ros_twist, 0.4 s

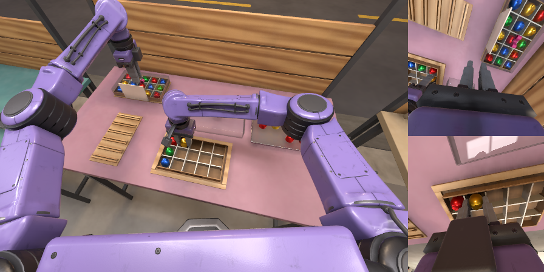R 458 66 892, 0 0 -100, -25 -97 0, 31. L 672 243 1032, 0 0 -100, 100 -8 0, 17. Base. Head -2 58. Camera 119 -2 1466, 53 -2 -85, -3 -100 0

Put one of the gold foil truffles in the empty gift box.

right_twist: {linear: {x: 0.000, y: 0.002, z: -0.001}, angular: {x: 0.00, y: 0.00, z: 0.00}}
right_gripper: {position: 0.046}
left_twist: {linear: {x: 0.000, y: 0.000, z: 0.000}, angular: {x: 0.00, y: 0.00, z: 0.00}}
left_gripper: {position: 0.017}
cmd_vel: {linear: {x: 0.000, y: 0.000}, angular: {z: 0.000}}
head: {pan: 0.00, tilt: 0.00}
